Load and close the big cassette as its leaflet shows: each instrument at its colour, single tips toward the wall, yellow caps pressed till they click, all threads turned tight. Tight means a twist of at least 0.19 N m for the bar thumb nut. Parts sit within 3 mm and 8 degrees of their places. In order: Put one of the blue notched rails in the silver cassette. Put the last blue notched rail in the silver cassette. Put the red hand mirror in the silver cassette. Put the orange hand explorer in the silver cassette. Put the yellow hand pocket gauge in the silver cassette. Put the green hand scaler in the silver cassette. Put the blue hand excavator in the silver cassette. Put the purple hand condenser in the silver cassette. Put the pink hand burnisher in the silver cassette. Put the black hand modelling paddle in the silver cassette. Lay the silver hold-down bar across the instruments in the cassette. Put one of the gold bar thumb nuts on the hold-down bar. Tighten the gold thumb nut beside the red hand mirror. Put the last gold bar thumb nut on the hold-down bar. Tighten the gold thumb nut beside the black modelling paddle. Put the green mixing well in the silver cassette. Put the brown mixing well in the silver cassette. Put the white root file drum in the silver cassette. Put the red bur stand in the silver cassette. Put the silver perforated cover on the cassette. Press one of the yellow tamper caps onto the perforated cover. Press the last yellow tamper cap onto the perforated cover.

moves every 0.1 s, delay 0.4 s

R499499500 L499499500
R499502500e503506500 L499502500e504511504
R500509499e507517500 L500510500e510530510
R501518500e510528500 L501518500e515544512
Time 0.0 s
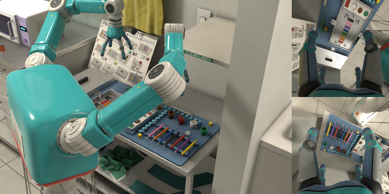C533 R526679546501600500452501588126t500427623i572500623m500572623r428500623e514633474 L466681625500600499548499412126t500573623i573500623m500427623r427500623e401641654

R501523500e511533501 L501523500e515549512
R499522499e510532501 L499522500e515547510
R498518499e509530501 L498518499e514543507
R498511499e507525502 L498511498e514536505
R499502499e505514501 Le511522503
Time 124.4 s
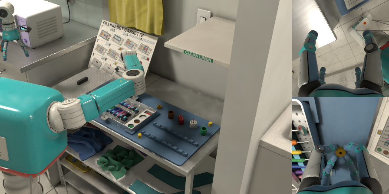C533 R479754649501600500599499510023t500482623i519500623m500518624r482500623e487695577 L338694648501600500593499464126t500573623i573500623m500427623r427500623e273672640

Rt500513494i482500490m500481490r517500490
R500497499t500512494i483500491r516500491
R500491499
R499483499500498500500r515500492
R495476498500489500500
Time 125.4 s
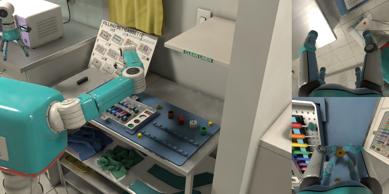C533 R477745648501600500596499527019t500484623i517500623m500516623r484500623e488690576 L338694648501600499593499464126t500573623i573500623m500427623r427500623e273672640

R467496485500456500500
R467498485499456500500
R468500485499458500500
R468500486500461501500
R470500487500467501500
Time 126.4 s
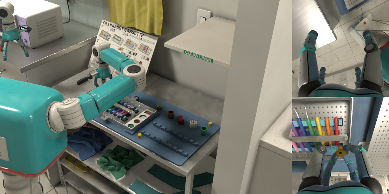C533 R444739635501600501484500599019t500484623i517500623m500516623r484500623e488688576 L338694648501600499593499464126t500573623i573500623m500427623r427500623e273672640

hold
hold
R500502499500501500500
R500504500
R500505500
R499504499
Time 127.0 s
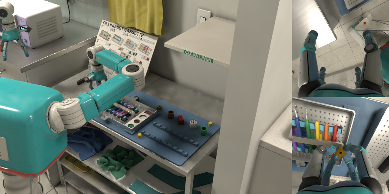C533 R441741633501600500472500596019t500484623i517500623m500516623r484500623e487688577 L338694648501600500593499464126t500573623i573500623m500427623r427500623e273672640

R499503499
R500502499
hold
R500499499
hold
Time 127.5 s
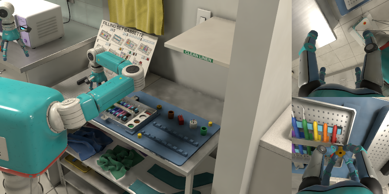C533 R441744633501600500473500596019t500484623i517500623m500516623r484500623e487690577 L338694648501600500593499464126t500573623i573500623m500427623r427500623e273672640

hold
R500499499500510500500
R500499499500522500500
R500499499500536500500
R499499499501548500500m501483491
R499499499501554500500
R499499499500555500500
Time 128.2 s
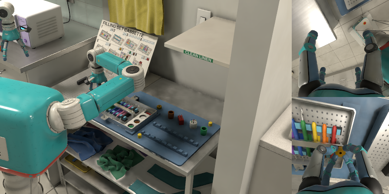C533 R441745634500600500483500599019t500484623i517500623m500516623r484500623e487690577 L338694648501600500593499464126t500573623i573500623m500427623r427500623e273672640

R499499499500555500500
R500499499500555500500
R500499499500555500500
R500499499500555500500
R500499499501555500500
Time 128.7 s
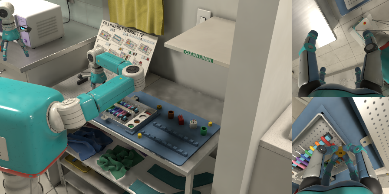C533 R441745633501600500569499572019t500484623i516500623m500516623r484500623e487689577 L338694648501600500593499464126t500573623i573500623m500427623r427500623e273672640

R500499499501555500500e501495498
R500499500500555500500
R500499500500555501500
R500499499500555500500
R500499499500555500500
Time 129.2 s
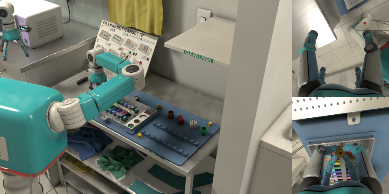C533 R441745633501600501597499478019t500484623i516500623m500516623r484500623e487688577 L338694648501600500593499464126t500573623i573500623m500427623r427500623e273672640

R500499499500555500500
R500499499500556500500
R500499499500556500500
R500499499500555500500e500495499
R500499499500555500500
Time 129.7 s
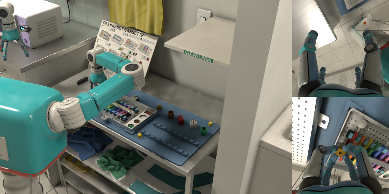C533 R441745633501600500530500405019t500484623i516500623m500516623r484500623e487687577 L338694648501600499593499464126t500573623i573500623m500427623r427500623e273672640

R500499499500555500500m501483492r516500492
R500499499500555500500
R500499499500555500500
R500499499500555500500
R500499499500555500500
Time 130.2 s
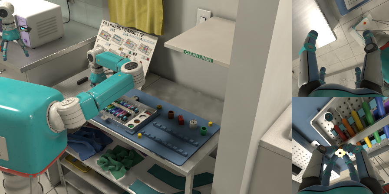C533 R441745634501600500433501426019t500484623i516500623m500516623r484500623e486685577 L338694648501600500593499464126t500573623i573500623m500427623r427500623e273672640

R500499499500555500500
R500499499500552500500e500494500
R500499499500532500500
R500499499500511500500
hold
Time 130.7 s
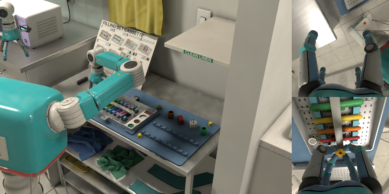C533 R441745634501600500402501520019t500484623i516500623m500516623r484500623e486684577 L338694648501600500593499464126t500573623i573500623m500427623r427500623e273672640

hold
R500499499500499500500t500509496i488500494m501487494r512500494
R500499499500496500500t500503498i496500498m500495498r504500498
R500499499500487500500t500499500i501500500m500501500r499500500
R500499499500475500500t500498500i502500500m500502500r498500500
